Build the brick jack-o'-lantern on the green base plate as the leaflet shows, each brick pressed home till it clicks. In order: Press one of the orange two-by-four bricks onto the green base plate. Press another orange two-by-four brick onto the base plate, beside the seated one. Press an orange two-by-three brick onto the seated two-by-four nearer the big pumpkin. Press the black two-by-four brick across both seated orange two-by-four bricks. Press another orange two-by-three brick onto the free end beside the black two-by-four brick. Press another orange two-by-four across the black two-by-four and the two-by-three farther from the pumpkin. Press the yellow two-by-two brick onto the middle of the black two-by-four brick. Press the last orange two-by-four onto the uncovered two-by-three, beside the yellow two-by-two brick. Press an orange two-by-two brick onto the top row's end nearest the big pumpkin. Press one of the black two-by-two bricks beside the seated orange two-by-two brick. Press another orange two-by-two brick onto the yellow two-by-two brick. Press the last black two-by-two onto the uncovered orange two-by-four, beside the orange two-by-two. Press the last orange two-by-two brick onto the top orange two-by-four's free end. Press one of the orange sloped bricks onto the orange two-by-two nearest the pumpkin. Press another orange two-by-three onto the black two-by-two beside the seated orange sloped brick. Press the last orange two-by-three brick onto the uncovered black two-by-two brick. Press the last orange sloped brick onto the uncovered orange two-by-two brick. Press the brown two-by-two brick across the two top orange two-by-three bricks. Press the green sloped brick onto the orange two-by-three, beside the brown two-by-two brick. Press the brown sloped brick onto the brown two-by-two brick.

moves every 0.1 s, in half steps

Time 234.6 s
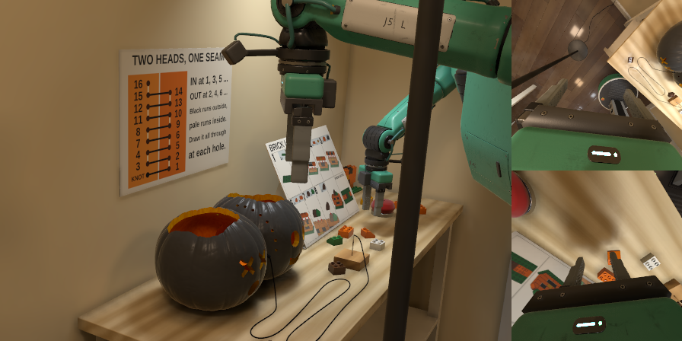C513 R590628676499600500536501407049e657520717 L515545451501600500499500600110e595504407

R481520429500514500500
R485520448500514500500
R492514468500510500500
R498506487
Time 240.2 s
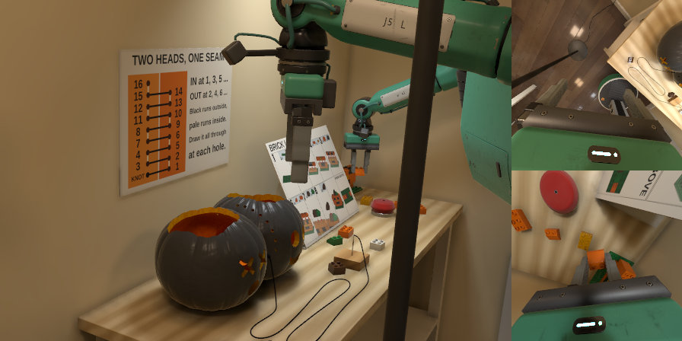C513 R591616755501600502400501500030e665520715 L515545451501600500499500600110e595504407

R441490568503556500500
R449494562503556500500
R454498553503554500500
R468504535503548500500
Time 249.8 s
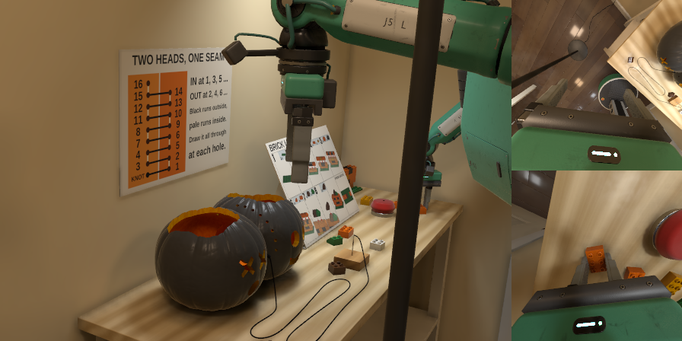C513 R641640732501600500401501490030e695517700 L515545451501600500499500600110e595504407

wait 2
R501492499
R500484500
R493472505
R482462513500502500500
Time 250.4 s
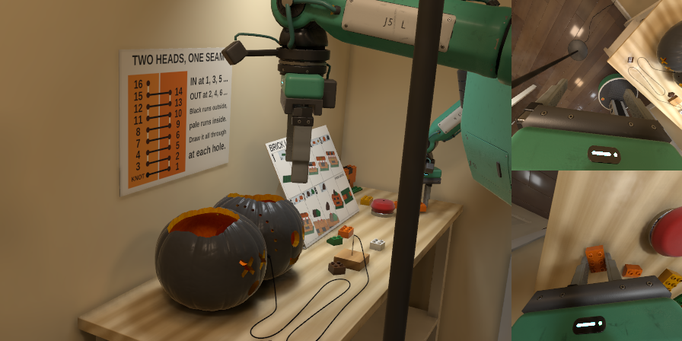C513 R641637733501600500401501490030e696515700 L515545451501600500499500600110e595504407

R463454531500510500500
R443452548500518500500e477500517
R432454557500522500500e468508523
R426456560501522501500e457512529
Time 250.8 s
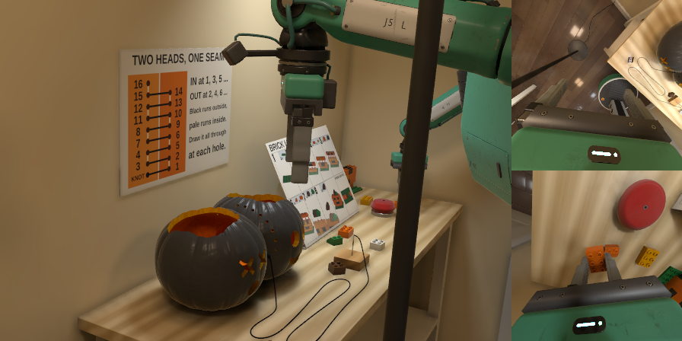C513 R629627742501600500400501501030e691515703 L515545451501600500499500600110e595504407

R426458560503522500500e449514532
R427458558503524500500
R428458561501524501500
R428460561500522500500
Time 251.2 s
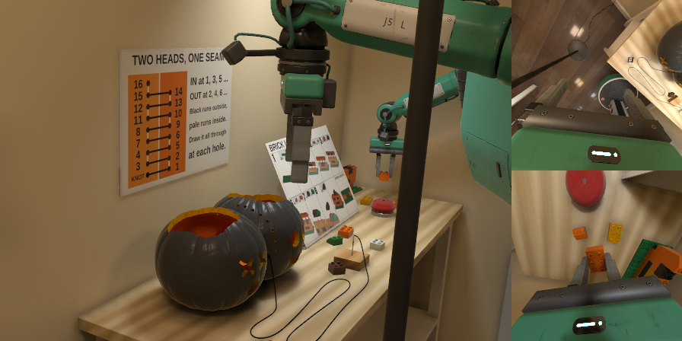C513 R613618756501600501402501519030e679517710 L515545451501600500499500600110e595504407

R426460560501522499500
R426460560503524500500e432522527
R426464560503524500500
R427470558503522500500
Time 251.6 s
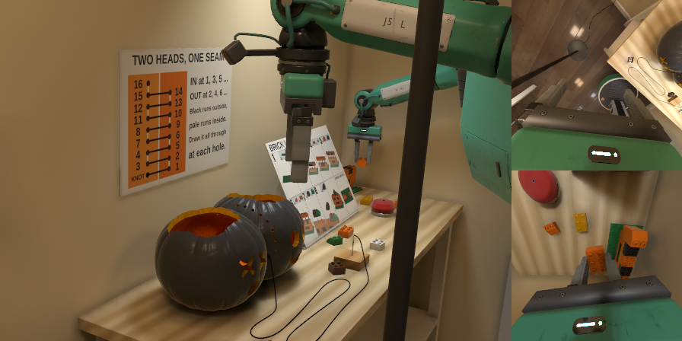C513 R596610769502600501407501536030e663521716 L515545451501600500499500600110e595504407

R431482554503522500500
R440496548503524500500
R460514534503524500500
R481524518503520500500
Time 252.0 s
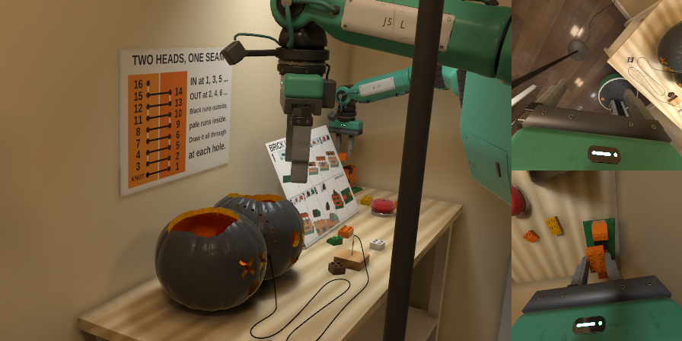C513 R582609780502600501415501552030e646525719 L515545451501600500499500600110e595504407

R496516507501512501500
hold
hold
hold
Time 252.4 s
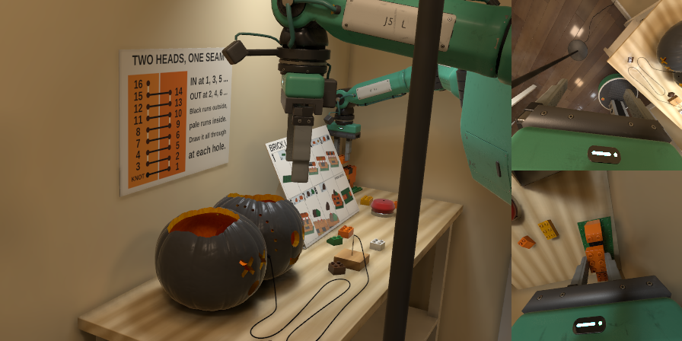C513 R582611781502600501418501557030e644526719 L515545451501600500499500600110e595504407

hold
hold
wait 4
R501496496
hold
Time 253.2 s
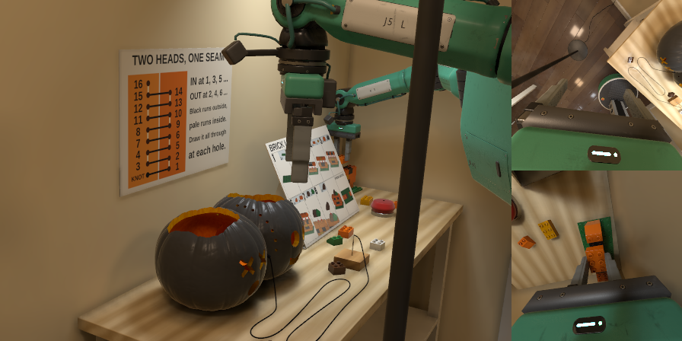C513 R582611781502600501418501557030e644526719 L515545451501600500499500600110e595504407

hold
hold
R500510500499502501500
R499522499497502503500
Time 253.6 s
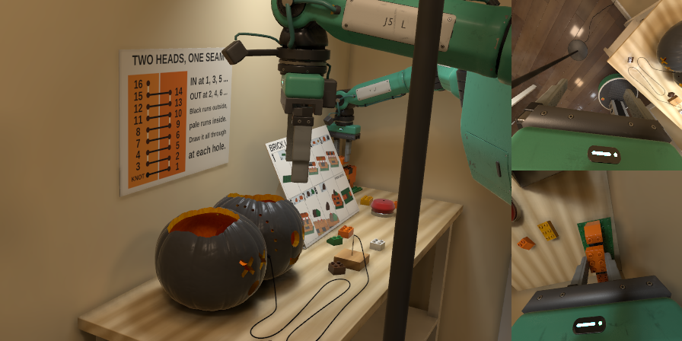C513 R581613781501600501418501557030e643526719 L515545451501600500499500600110e595504407

R498522496
R500518497
R501512496
R501508496
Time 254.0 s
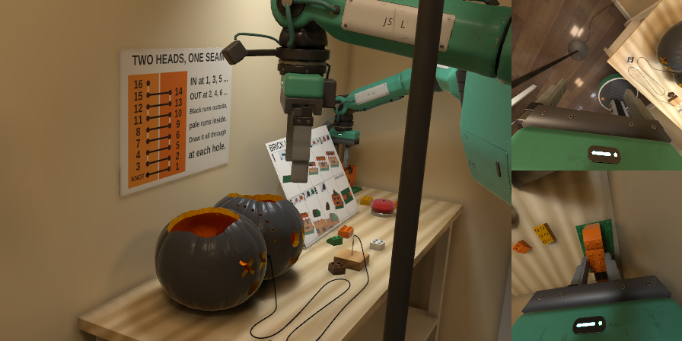C513 R581617780501600500418501558030e641526719 L515545451501600500499500600110e595504407

R500506497
R501506499
R501508499
R501516499
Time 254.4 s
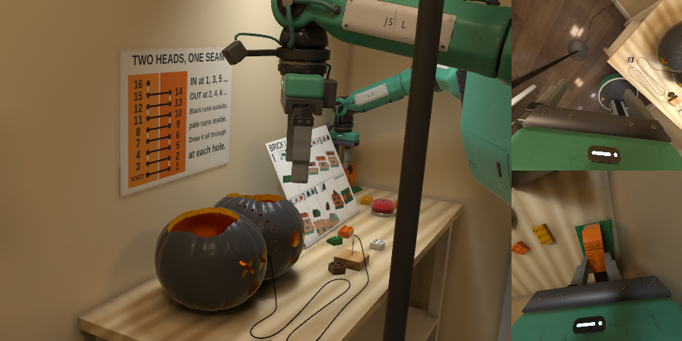C513 R581619780500600500418500558030e640527719 L515545451501600500499500600110e595504407

R501524499
R501528499
R501526499
hold
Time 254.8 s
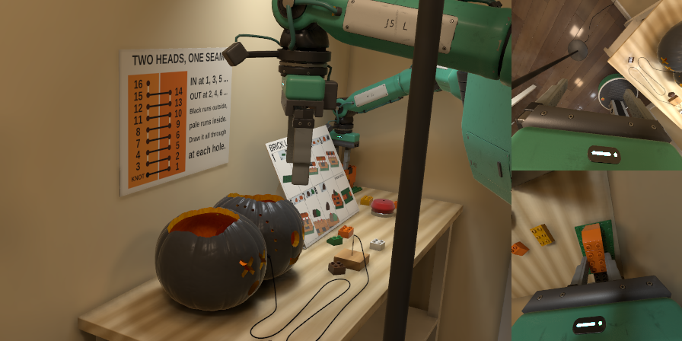C513 R581619780500600501418500558030e639527719 L515546450501600501499499600110e595504407

R501518499
R501510499
hold
hold
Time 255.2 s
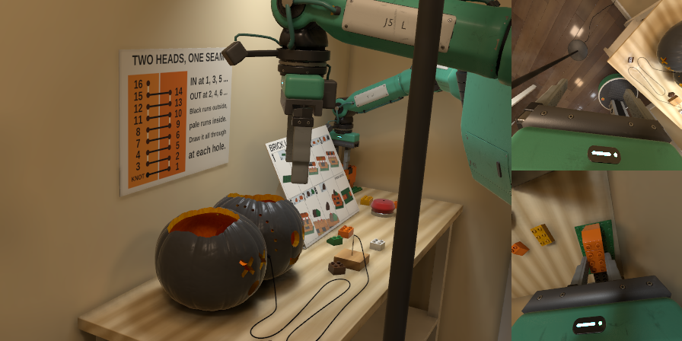C513 R581619780500600501418500558030e640527719 L515545450501600500499500600110e595504407

hold
hold
R501500501500500500500
hold
hold
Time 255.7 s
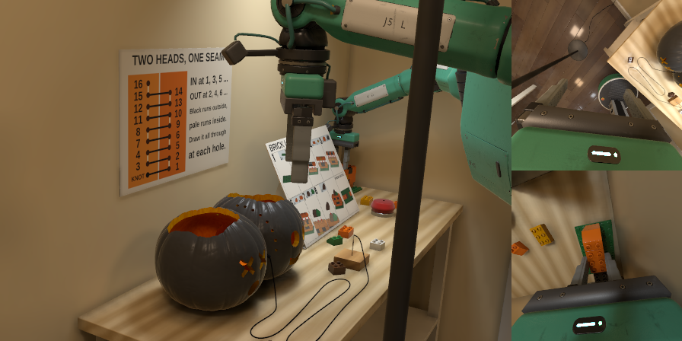C513 R581619781500600501418500558030e640527719 L515545451501600500499500600110e595504407

hold
R501498499
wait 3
R501498499500500500519
hold
hold
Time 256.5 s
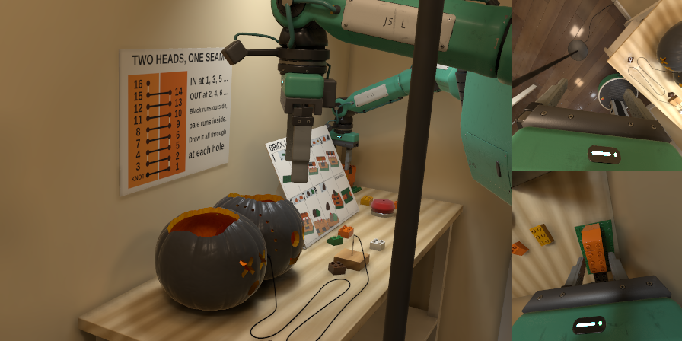C513 R581619781500600501418500558050e640527719 L515545451501600500499500600110e595504407

hold
hold
R503496497
R504496496
R505484494499500499500
